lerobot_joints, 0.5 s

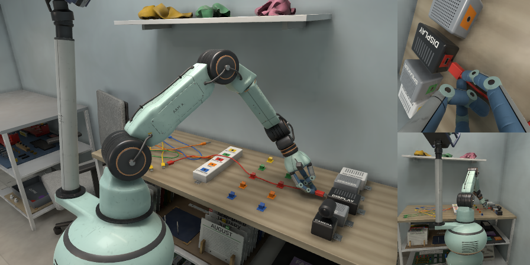R joints 26 41 92 -57 35 -68, 463 -389 32, 0 -60 -80, -1 80 -60, 14, tips 0 28 101, 8 0 147, -8 0 147. Torso joints 228. Base. Camera -478 -604 622, 73 57 -37, 60 -80 -3
{"j1.pos": 25.7, "j2.pos": 41.2, "j3.pos": 92.2, "j4.pos": -57.0, "j5.pos": 35.0, "j6.pos": -67.9, "grip.pos": 10, "thumb_x.pos": 0.0, "thumb_y.pos": 28.0, "thumb_z.pos": 101.3, "index_x.pos": 8.2, "index_y.pos": 0.0, "index_z.pos": 146.6, "middle_x.pos": -8.2, "middle_y.pos": -0.1, "middle_z.pos": 146.6, "t1.pos": 228.3, "forward.pos": 0.0, "left.pos": 0.0, "turn_left.pos": 0.0}

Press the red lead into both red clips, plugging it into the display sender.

{"j1.pos": 26.8, "j2.pos": 41.8, "j3.pos": 90.8, "j4.pos": -56.2, "j5.pos": 34.7, "j6.pos": -69.9, "grip.pos": 0, "thumb_x.pos": 0.0, "thumb_y.pos": 28.1, "thumb_z.pos": 101.2, "index_x.pos": -2.2, "index_y.pos": -0.5, "index_z.pos": 141.9, "middle_x.pos": 2.1, "middle_y.pos": -0.6, "middle_z.pos": 141.9, "t1.pos": 228.3, "forward.pos": 0.0, "left.pos": 0.0, "turn_left.pos": 0.0}
